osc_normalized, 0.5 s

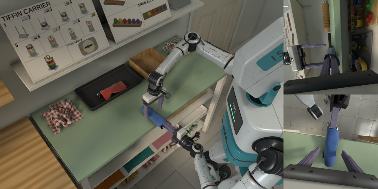R 484 -198 835, 0 -1 -100, 73 69 0, 94. L 436 -156 803, 69 -72 -4, -8 -2 -100, 5. Base. Camera 511 685 1942, 3 -67 -74, -100 -5 0

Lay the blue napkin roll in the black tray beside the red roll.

[-0.003, 0.002, -0.197, 0.000, 0.000, 0.000, -0.47, 0.000, 0.000, 0.000, 0.000, 0.000, 0.000, 0.93, 0.000, 0.000, 0.000]
